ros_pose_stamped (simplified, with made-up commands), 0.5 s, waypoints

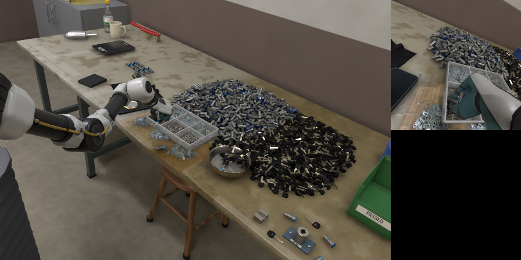R 657 -455 18, 21 12 -97, 45 -89 -1, 2, tips 15 34 124, 16 58 125, 6 44 67, -10 40 59, -21 39 54. Camera -418 -544 715, 82 -5 -56, 1 -99 10
pose: {position: {x: 0.6567, y: -0.4552, z: 0.0177}, orientation: {x: -0.965, y: -0.230, z: -0.118, w: 0.035}}
gripper: {position: 0.0022}
thumb: {thumb_x: 0.0149, thumb_y: 0.0340, thumb_z: 0.1240}
index: {index_x: 0.0158, index_y: 0.0582, index_z: 0.1255}
middle: {middle_x: 0.0061, middle_y: 0.0442, middle_z: 0.0672}
ring: {ring_x: -0.0099, ring_y: 0.0397, ring_z: 0.0593}
little: {little_x: -0.0212, little_y: 0.0395, little_z: 0.0539}

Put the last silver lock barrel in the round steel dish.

pose: {position: {x: 0.6447, y: -0.4668, z: 0.0723}, orientation: {x: -0.966, y: -0.229, z: -0.118, w: 0.036}}
gripper: {position: 0.0000}
thumb: {thumb_x: 0.0157, thumb_y: 0.0381, thumb_z: 0.1230}
index: {index_x: 0.0168, index_y: 0.0539, index_z: 0.1245}
middle: {middle_x: 0.0061, middle_y: 0.0443, middle_z: 0.0668}
ring: {ring_x: -0.0105, ring_y: 0.0413, ring_z: 0.0579}
little: {little_x: -0.0209, little_y: 0.0402, little_z: 0.0530}
